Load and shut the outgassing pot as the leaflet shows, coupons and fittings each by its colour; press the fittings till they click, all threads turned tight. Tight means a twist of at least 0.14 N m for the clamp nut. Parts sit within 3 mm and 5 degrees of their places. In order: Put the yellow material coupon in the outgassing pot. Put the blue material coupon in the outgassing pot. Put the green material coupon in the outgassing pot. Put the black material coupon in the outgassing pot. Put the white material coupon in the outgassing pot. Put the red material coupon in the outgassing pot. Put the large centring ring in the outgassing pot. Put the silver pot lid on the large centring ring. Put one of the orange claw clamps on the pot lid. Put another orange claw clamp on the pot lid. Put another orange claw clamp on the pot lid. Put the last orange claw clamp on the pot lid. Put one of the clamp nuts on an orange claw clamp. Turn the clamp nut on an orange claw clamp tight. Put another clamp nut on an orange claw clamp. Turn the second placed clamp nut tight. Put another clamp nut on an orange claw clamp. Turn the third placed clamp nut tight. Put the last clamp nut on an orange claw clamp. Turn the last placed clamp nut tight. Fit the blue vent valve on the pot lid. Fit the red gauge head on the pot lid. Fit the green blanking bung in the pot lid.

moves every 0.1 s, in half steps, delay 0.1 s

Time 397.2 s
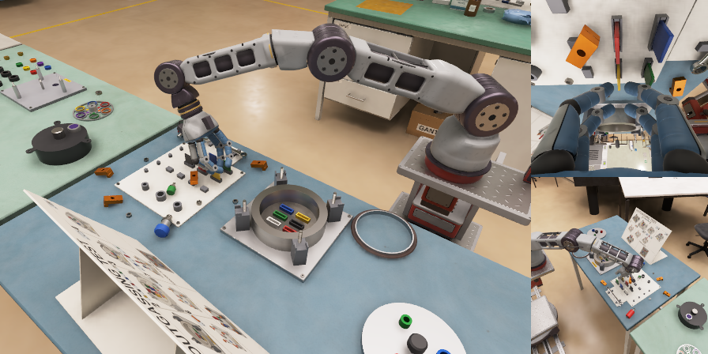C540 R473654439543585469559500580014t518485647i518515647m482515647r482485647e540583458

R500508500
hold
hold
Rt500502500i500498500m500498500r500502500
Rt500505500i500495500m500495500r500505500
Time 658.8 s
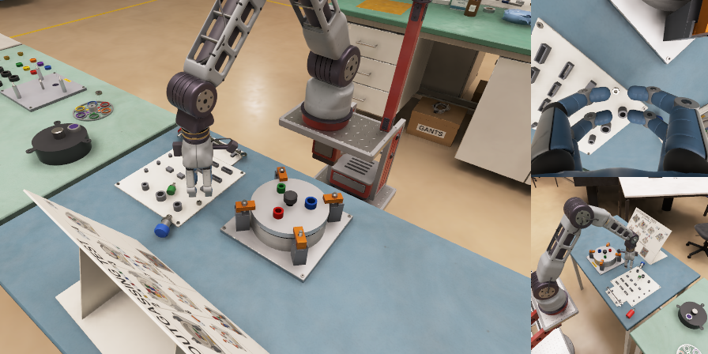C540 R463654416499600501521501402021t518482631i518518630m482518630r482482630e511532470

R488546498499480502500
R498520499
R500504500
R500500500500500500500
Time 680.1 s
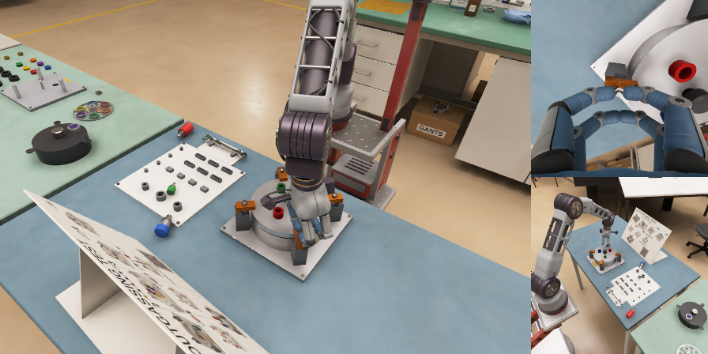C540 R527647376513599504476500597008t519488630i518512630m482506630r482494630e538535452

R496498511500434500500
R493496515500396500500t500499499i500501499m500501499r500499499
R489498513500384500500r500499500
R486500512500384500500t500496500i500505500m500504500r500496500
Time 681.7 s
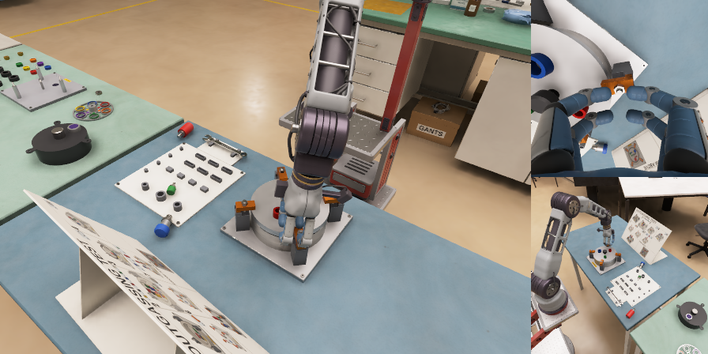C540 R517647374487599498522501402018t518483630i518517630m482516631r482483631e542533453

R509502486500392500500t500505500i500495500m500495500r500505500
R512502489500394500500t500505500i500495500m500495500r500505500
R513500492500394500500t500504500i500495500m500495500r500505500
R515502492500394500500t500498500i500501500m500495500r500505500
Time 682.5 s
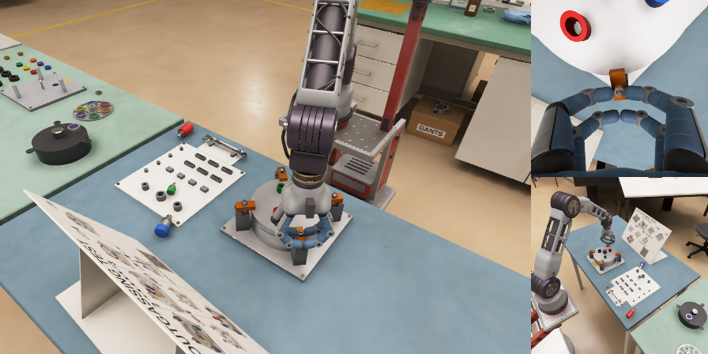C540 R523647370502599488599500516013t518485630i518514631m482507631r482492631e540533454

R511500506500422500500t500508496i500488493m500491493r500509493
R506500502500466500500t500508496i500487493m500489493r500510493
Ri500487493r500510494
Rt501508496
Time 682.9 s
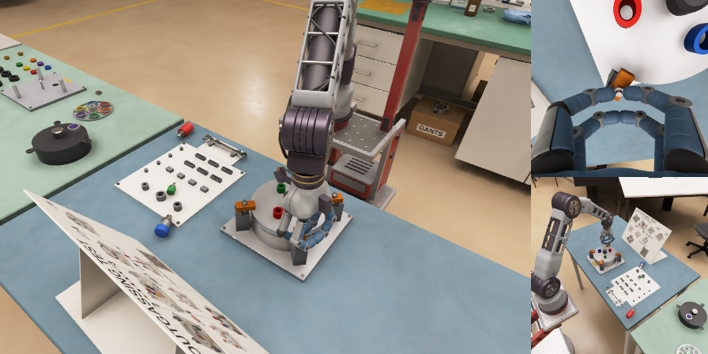C540 R526647371508599490576500565008t518488629i518512630m482506629r482494629e539533454

R498500499500502500500
R494502498500534500500
R489502494500578500500
R485502495500602500500
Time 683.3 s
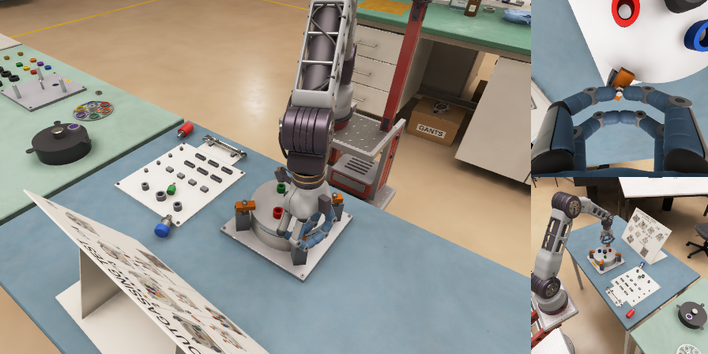C540 R525647371507599489582500558007t519488630i518512630m482506629r482494629e539533454

R484502499500608500500
R483502501500606500500
R484502505500604500500
R485502508500606500500
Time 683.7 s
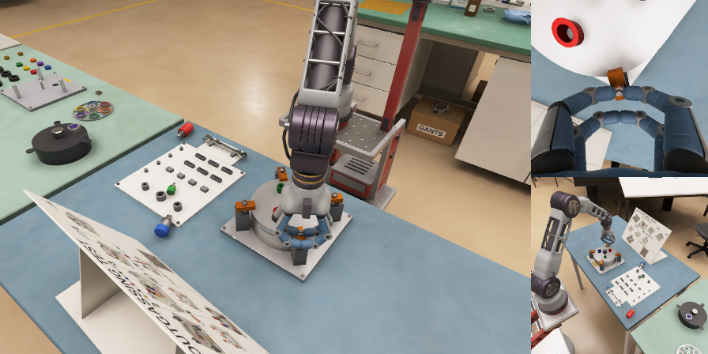C540 R521647370497599488599501484008t519488630i518512630m482506629r482494629e541532454

R486502510500606500500
R488502513500606500500
R491502516500610500500
R495502517500614500500
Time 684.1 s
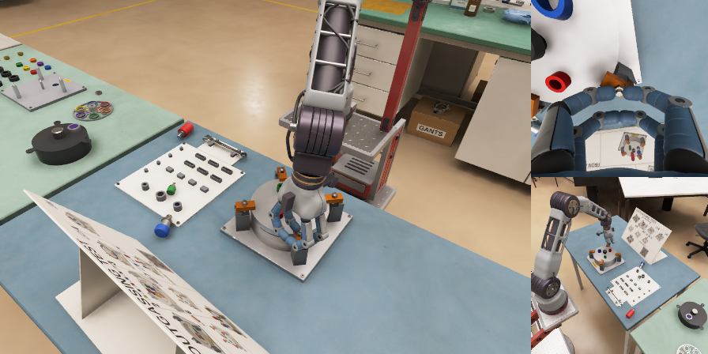C540 R518647372489599493557501418008t519489630i518512630m482506629r482494629e541533453

R498502518502616501500
R502502520502616501500
R507502519500616500500
R510502516499616502500
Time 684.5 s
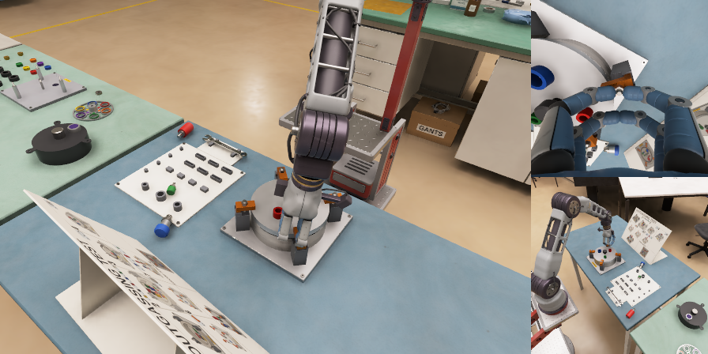C540 R517647377487599505475501403008t519489630i518512630m482506629r482494629e541534451

R513502512502616501500
R515502511500616500500
R517502507500616500500t499507496i501487493
R518502504500616500500i501487493
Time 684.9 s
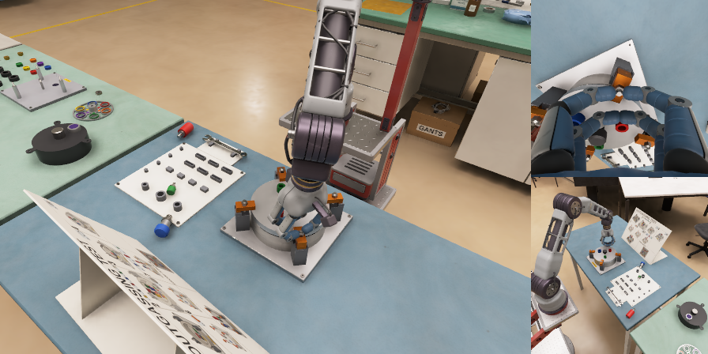C540 R520647380495599513410501457007t519489630i518512630m482506629r482494629e540536450

R517502499500616500500i501487493
R518502495500616500500i501487493
R515502492500616500500i501487493
R514502490500616500500i501487493
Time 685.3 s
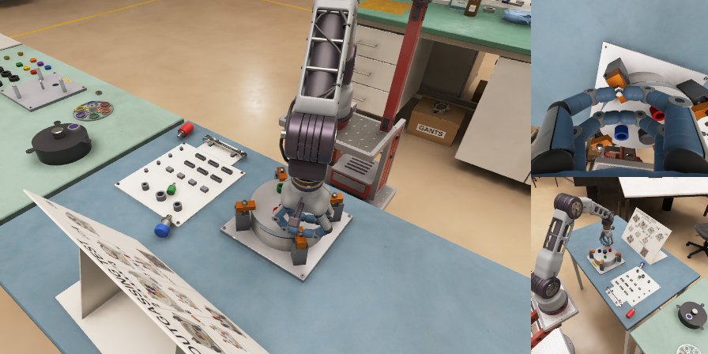C540 R524647380506599512409500542008t518488630i518512630m482506629r482494629e539536450

R511502487500614500500i501487493
R509502484501608498500t500506497i501490495m500492496r500508496
R504500489501568498500t500502499i500497499m500497499r500503499
R501500498500516500500t500499500i500500501m500501500r500499500
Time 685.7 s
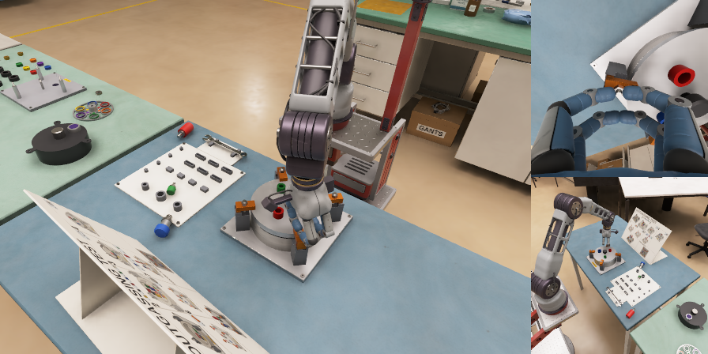C540 R527647377513599504471500596008t518488630i518512630m482506629r482494629e538535451

R498500508500456500500i500501500
R494498513500408500500t500499500
R489498513500388500500t500499500i500502500m500501500r500499500
R488498513500384500500t500497500i500503500m500503500r500497500
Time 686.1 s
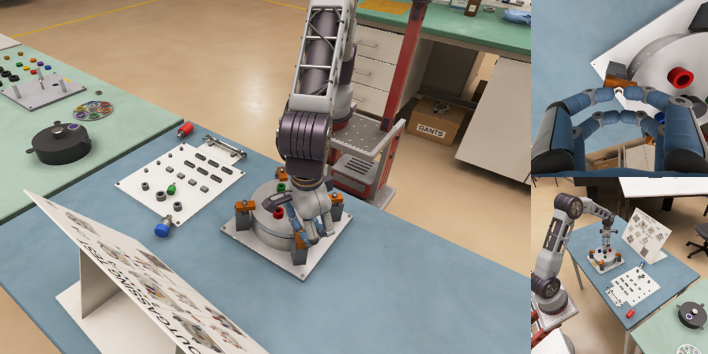C540 R526647378511599507449500586010t518487630i518513631m482507630r482493629e539535451

R486500510500384500500t500494500i500505499m500507500r500492500
R483500507500384500500t500496500m500508500
R482500503500384500500t500499500i500501500m500507501r500494501
R482500498500384500500
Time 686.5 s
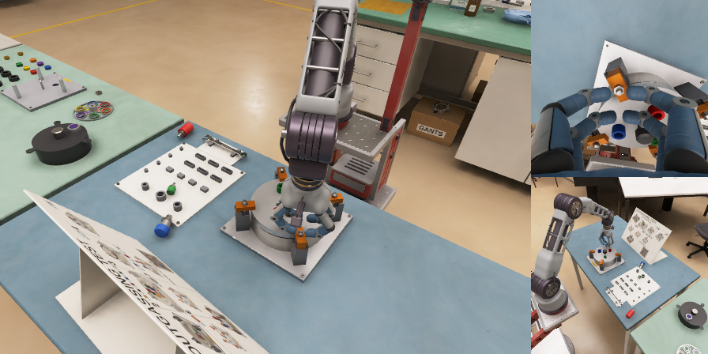C540 R523647380502599514401500516019t518482630i518517630m482513629r482487629e540536450

R483500495500384500500r500498501
R484500491500384500500
R487500488500386500500
R490500484500386500500
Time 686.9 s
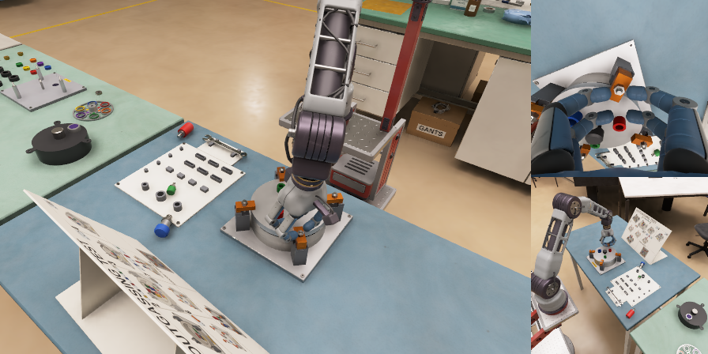C540 R519647379491599511425501434018t518483630i518517631m482516630r482484630e541535451

R493500483500384500500
R497498482500384500500
R502498482500384500500
R505500483500384500500t500502500i500498500m500499500r500502500
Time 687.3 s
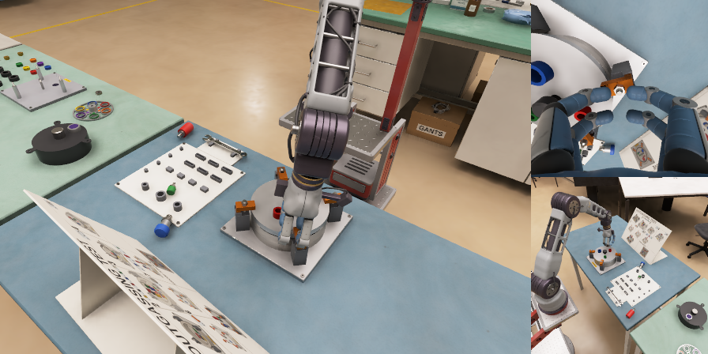C540 R517647375487599501502501400018t518483630i518517631m482517630r482483630e542534452

R507502485500388500500t500505500i500495500m500495500r500505500
R509502486500394500500i500495500
R512502489500396500500t500504500i500495500m500495500r500505500
R515502492500394500500t500503500i500500499m500495500r500505500
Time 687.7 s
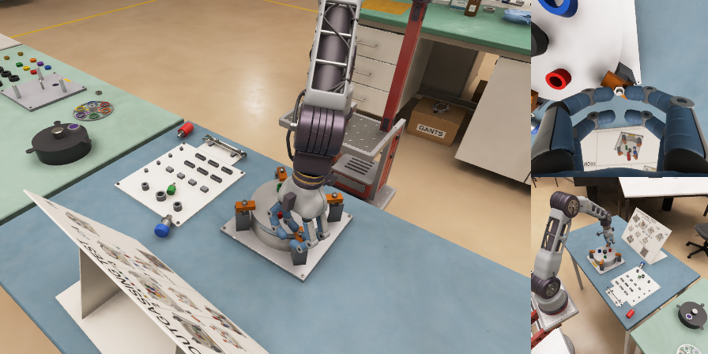C540 R519647371491599491576501434011t518487630i518514631m482513630r482487631e541533454

R516502497500394500500t500498500m500495500r500505500
R515502499501394498500m500495500r500505500
R516502501501394498500m500495500r500505500
R515502505500392500500t500503499i500496498m500497498r500503498
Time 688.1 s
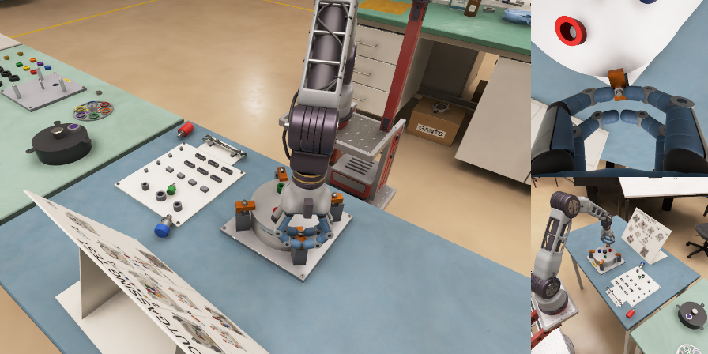C540 R523647370500599488600501508012t518486630i518514630m482508631r482492631e540533454

R513502506498408499500t500507497i500491496m500494495r500506495
R507502504498448499500t500509496i500487494m500490492r500510492
R502500501500484500500
Rt500508497i500488494m500490494r500510494
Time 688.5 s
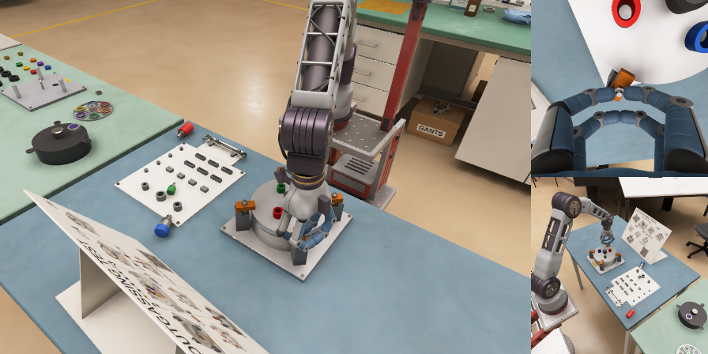C540 R525648371508599490576500565008t518488629i518512630m482506629r482494629e539533454

Ri500487493r500511494
R498502499500516500500t501511494i500482489m500484490r500516490
R493502496500558500500t501517488i500474480m500476481r500524481
R487502494500592500500t500519486i500472477m500474478r500526478
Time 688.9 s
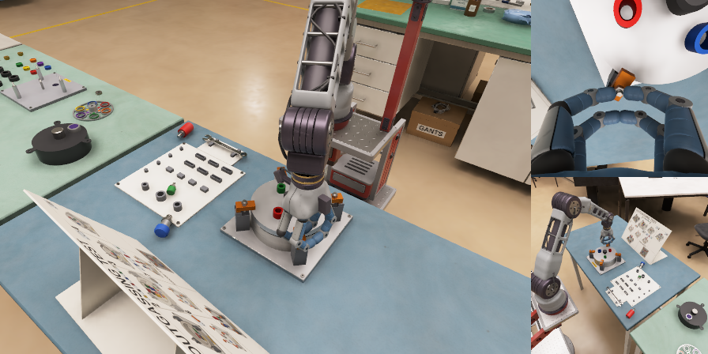C540 R525648371508599490579500562008t518489630i518512630m482506629r482494629e539533454

R484502497500606500500t499520486i500471478m500474479
R484502499500608500500
R482502503500608500500t501519486i500470477
R484502505500606500500
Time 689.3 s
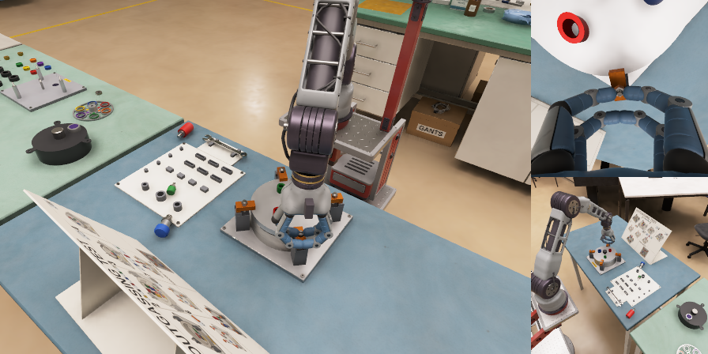C540 R522648370499599488600501492007t517489630i518513630m482505629r482495629e540533454

R487502508500606500500
R488504513499608502500
R491504516499610502500
R493504517500610500500
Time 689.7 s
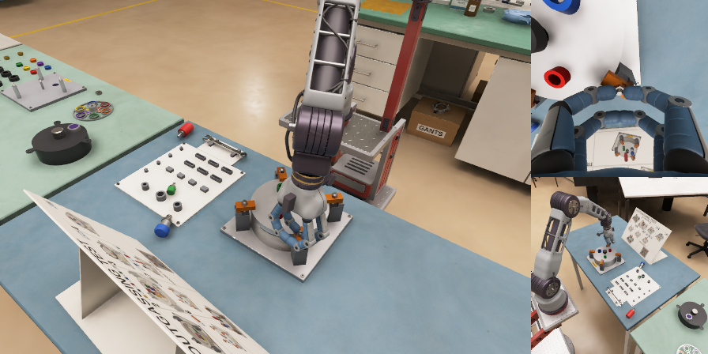C540 R518647372490599492564501423007t520489630i518513631m482505629r482495629e541533453

R496504518500612500500
R501504517502612501500
R505504516502612501500
R508504515500612500500
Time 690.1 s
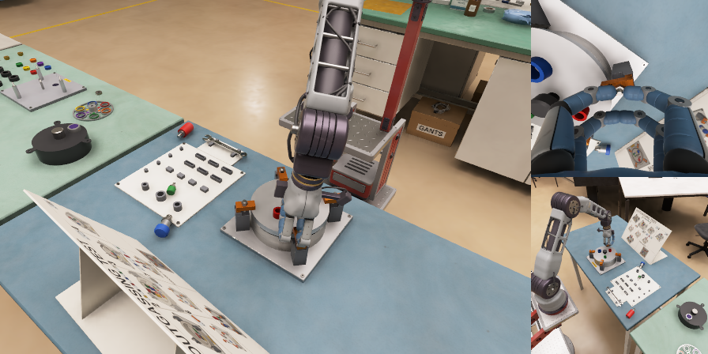C540 R517647376487599503486501401007t520489630i518513631m482505629r482495629e541534452

R510504514500612500500
R513504512502612501500
R517504507502614501500
R517504505502614501500
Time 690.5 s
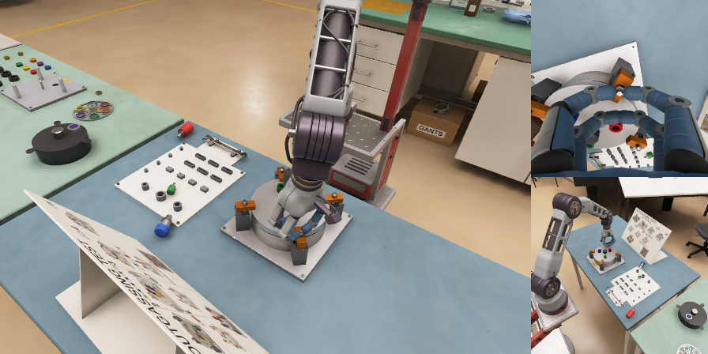C540 R520647380493599512417501445007t520489630i518513631m482505629r482495629e541535450

R516504501500612500500
R518504497500612500500t498519486i501470476r500526478
R516504495500612500500i501470476
R513504492503612499500t499519486i501470476
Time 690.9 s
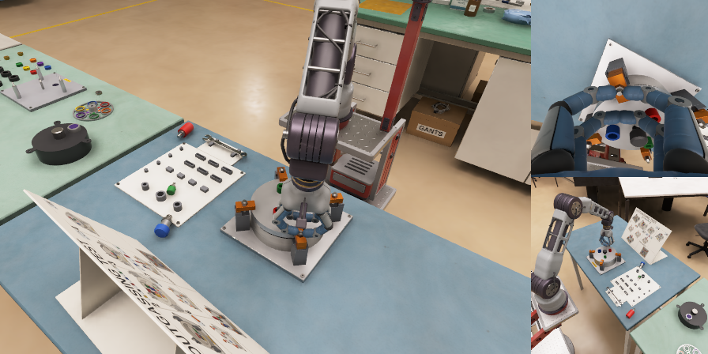C540 R524647380503599513403500526007t519489630i518513631m482505629r482495629e540536450

R512504489503612499500i501470476
R511504487500610500500i501470475
R507504490500588500500i501470475
R504504493501562498500
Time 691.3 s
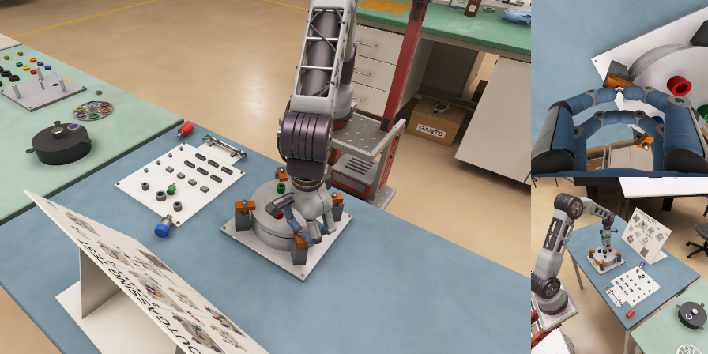C540 R527647377511599506454500589007t517489630i518512631m482505629r482495629e539535451

R502504494501542498500
R501504496500528500500
R501504498500516500500
hold
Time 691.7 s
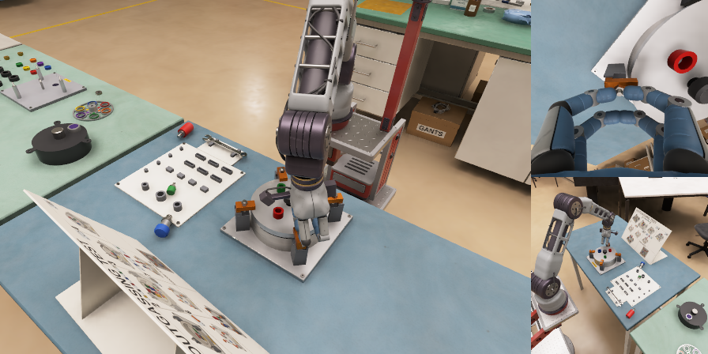C540 R527647376513599502487500599007t517489631i518513631m482505629r482495629e538535452

hold
R500500500500500500500
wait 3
Rt501518487i501472478m500476481r500524481
Rt501509495i500486492m500488493r500512493
Rt500499500i500499500m500500501r500500501
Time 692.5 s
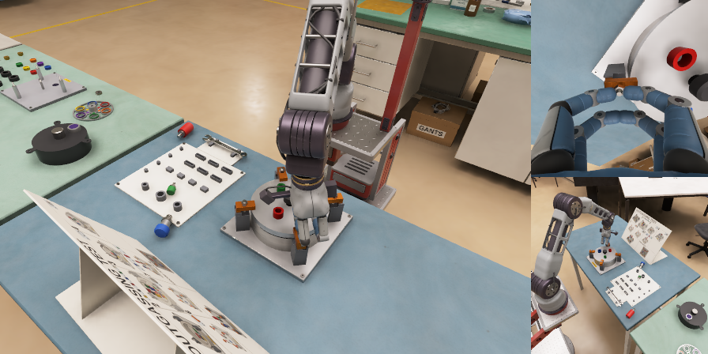C540 R527647376513599501489500599007t517489631i518512631m482505629r482495629e539534452

Ri500501500m500501500r500499500
Rt500499500m500502499r500498499
Rt500499500i500501500m500502499r500498499
Rt500497500i500502500m500502499r500498499
Rt500493500i500506500m500506500r500494500
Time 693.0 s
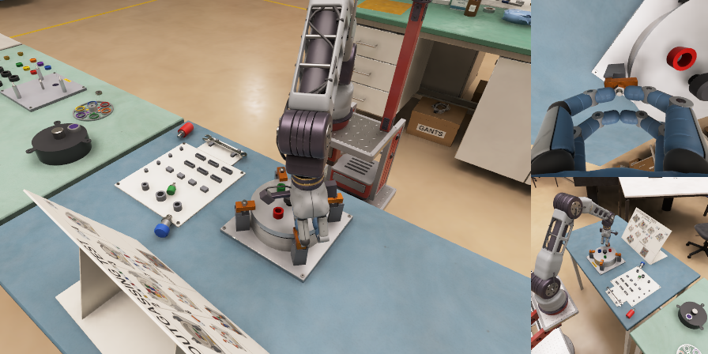C540 R527647376513599501489500599010t517487631i518514631m482508630r482492630e539535452

Rt501493500i500509500m500510501r500490501
Rt501496500i500505500m500509501r500491501
Rt501500500i500501500
Ri500498499r500498500
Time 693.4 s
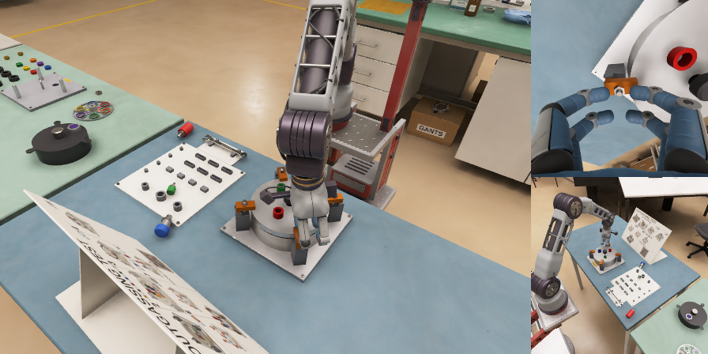C540 R527647376513599501489500599024t518481631i518521631m482517630r482483630e539535452

hold
hold
Ri500499500
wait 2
R500490500
R500480500
R500474500501502498500
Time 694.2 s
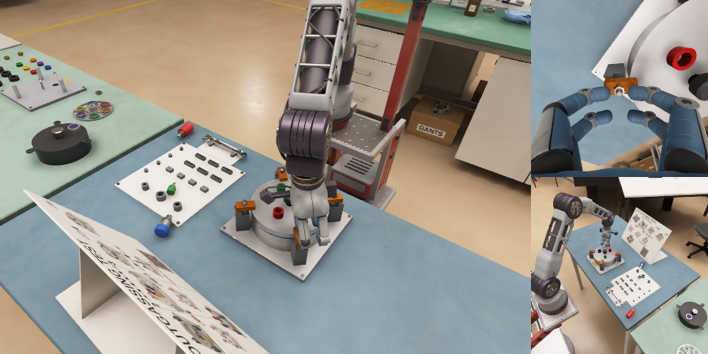C540 R527647376513599501489500599020t518482631i518518630m482518630r482482630e539534452

R500474500
R500484500502500501500
R500494500
hold
